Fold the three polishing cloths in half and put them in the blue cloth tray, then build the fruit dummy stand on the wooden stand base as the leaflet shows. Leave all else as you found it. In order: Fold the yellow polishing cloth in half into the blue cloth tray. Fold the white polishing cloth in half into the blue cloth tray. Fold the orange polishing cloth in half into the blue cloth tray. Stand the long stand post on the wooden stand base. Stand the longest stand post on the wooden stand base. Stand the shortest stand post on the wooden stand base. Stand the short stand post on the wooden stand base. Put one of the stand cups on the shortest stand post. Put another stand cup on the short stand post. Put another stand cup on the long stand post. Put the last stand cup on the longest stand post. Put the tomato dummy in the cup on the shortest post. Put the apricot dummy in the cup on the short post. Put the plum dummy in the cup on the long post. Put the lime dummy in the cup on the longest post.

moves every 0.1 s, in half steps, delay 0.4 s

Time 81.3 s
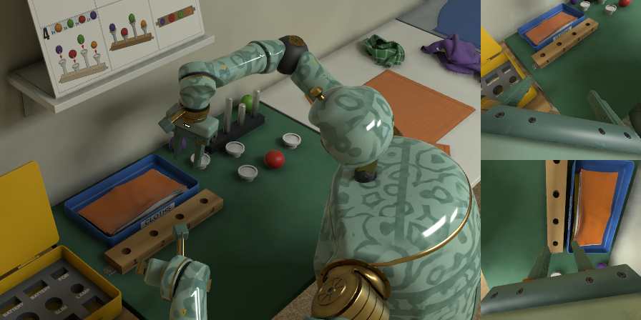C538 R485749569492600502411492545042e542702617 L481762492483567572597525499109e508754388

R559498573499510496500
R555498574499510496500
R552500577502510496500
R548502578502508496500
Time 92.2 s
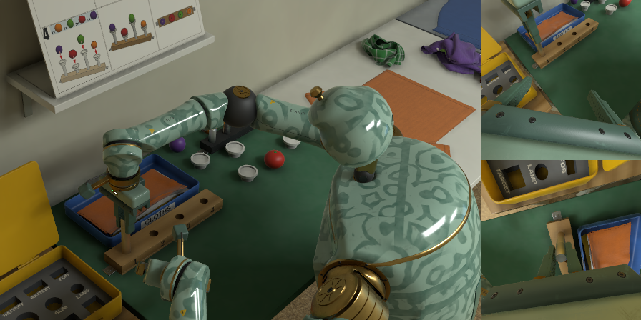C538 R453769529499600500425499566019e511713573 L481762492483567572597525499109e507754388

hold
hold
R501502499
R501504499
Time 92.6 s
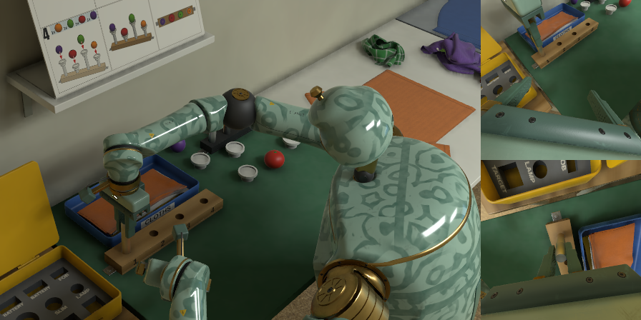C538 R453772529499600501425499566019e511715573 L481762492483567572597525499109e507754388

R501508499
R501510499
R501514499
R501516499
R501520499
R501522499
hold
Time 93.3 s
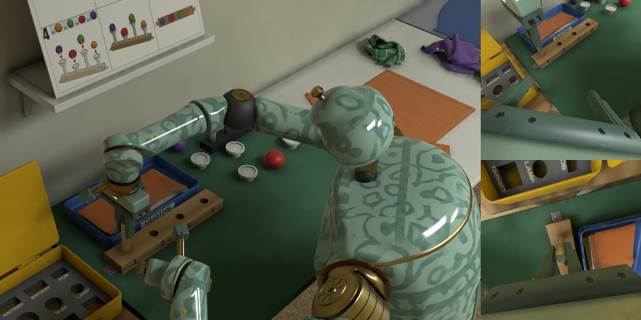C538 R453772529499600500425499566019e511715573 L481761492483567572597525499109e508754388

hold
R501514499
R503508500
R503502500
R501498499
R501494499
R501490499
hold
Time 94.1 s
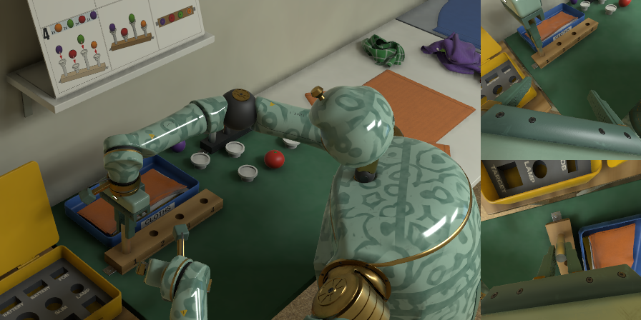C538 R453772529499600500425499566019e511715573 L481762492483567572597525499109e508754388

hold
hold
R503488500
R501480501
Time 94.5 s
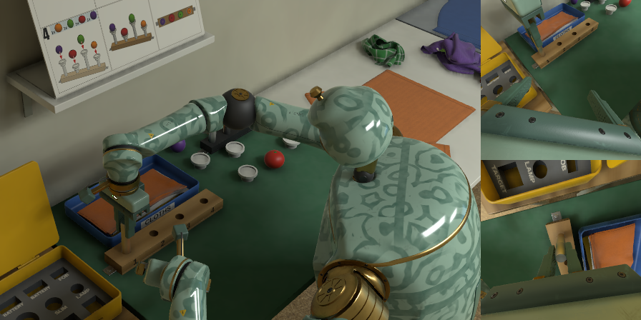C538 R453771529500600500425500566019e511715573 L481762492483567572597525499109e507754388

R500474500
R501476499
R501484499
hold
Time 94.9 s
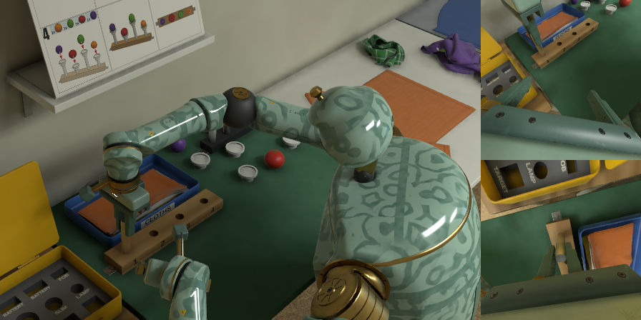C538 R453769529500600500425500566019e511714573 L481762492483567572597525499109e507754388

R501504501
R501512501
R501516501
R500516500
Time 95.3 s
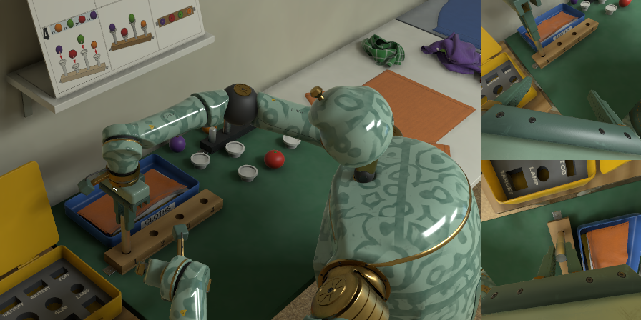C538 R453766529500600500425500566019e511711572 L481762492483567572597525499109e508754388

R501518499
R501518499
R503516500
R503514500
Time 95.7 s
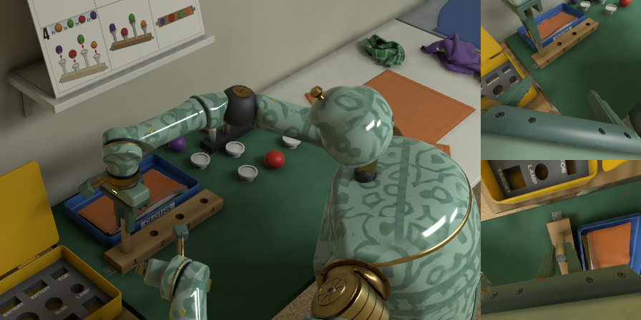C538 R453768529500600500425500566019e511713573 L481762492483567572597525499109e507754388

R501516499
R500522500
R500530500
R500536500
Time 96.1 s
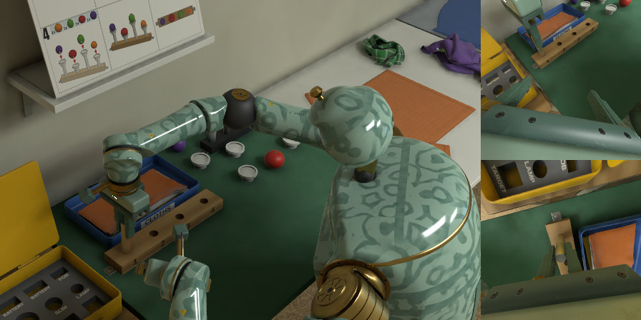C538 R453772529499600500425500566019e511715573 L481762492483567572597525499109e507754388

R501542501
R501542501
R503538500
hold
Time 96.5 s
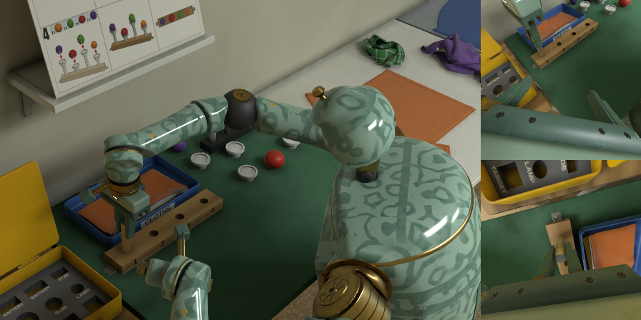C538 R453772529499600500425499567020e511715573 L482761491483567572597525499109e508754388

R499502501500500500500 L499500501
hold
hold
L501498499
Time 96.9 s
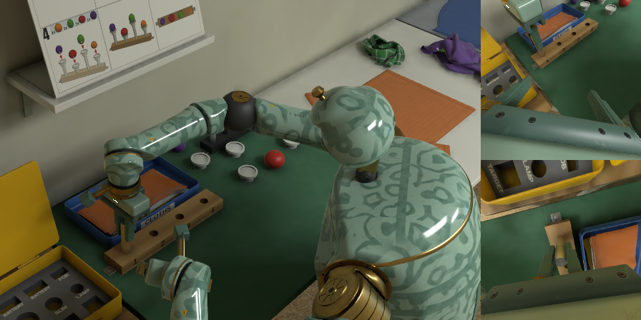C538 R453774529499600500425499566019e511717573 L481761492483567572597525499109e508754388

hold
hold
R500500500
R500498500
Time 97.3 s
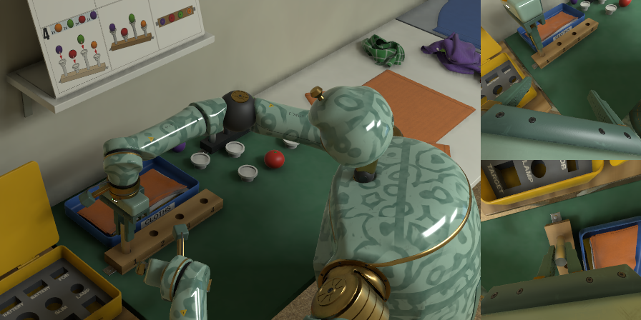C538 R452774529499600500425499566019e511716573 L481762492483567572597525499109e507754388

R500496500
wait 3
R500496500
hold
R500494500
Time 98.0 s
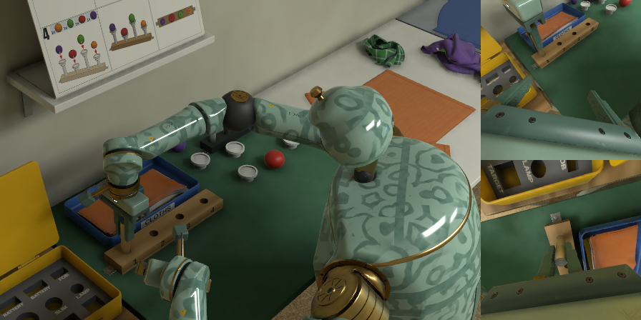C538 R452774529499600500425499566019e511716573 L481762492483567572597525499109e508754388

hold
R500496500
hold
hold
R500504500500500500500
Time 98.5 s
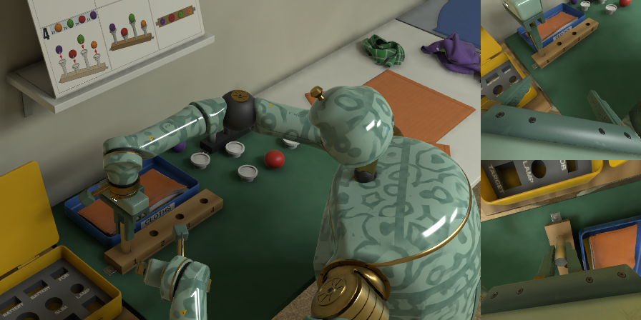C538 R452773529499600500425499566019e511716573 L481762492483567572597525499109e508754388

R503510500
R503514500501500499500
R503514500
R503516500
hold
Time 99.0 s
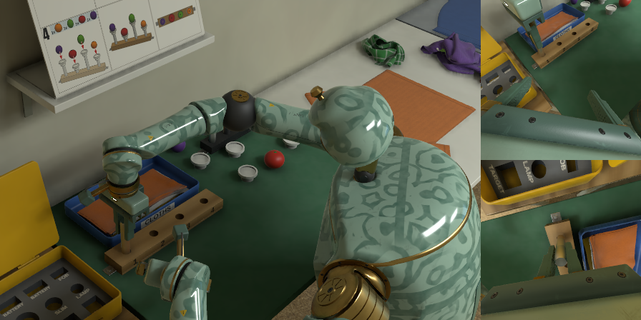C538 R452774529499600500425500567019e511716573 L481762492483567572597525499109e508754388

R501516501
hold
R501514501500500497511
R501510501
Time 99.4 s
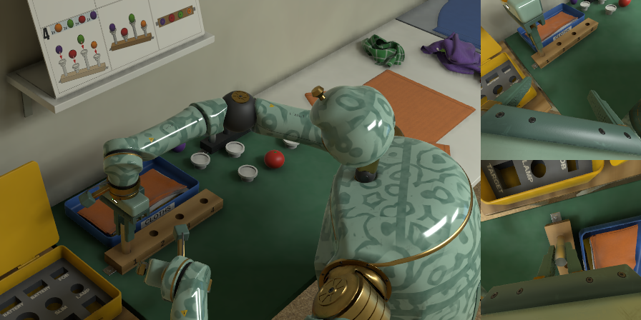C538 R452774529499600500425499566019e511716572 L481762491483567572597525499109e508754388

R501494499500500500510
R503484497
R503484500
R500472500
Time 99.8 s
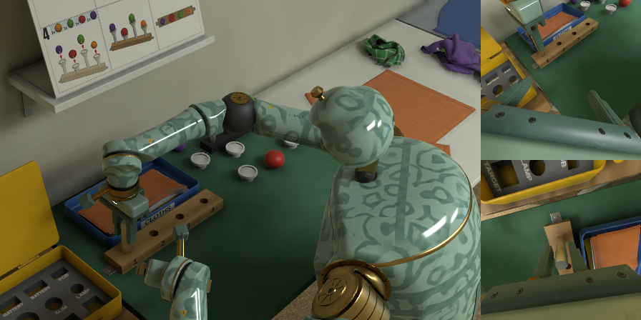C538 R452776530500600500425500567030e511717572 L481762492483567572597525499109e508754388

R500454500
R504434502
R505432503
R503454503
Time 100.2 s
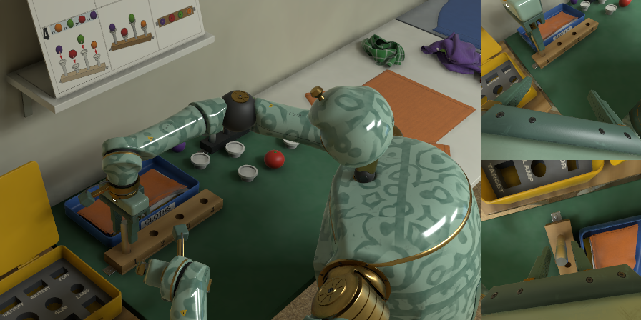C538 R453773529500600500425500567040e511716572 L481762492483567572597525499109e508754388

hold
hold
hold
R503498500
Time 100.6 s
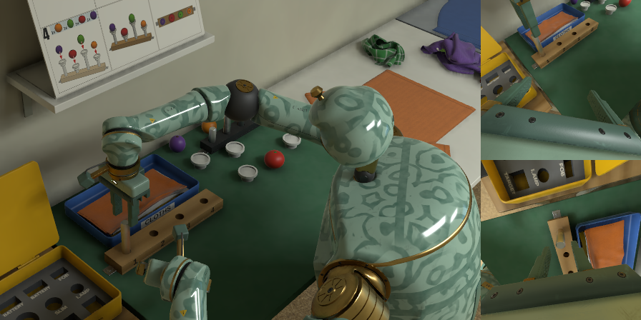C538 R453760530500600500425500566040e512709572 L481762492483567572597525499109e508754388

hold
R508494509
R521486524
R535478539
R544472549
R549472555
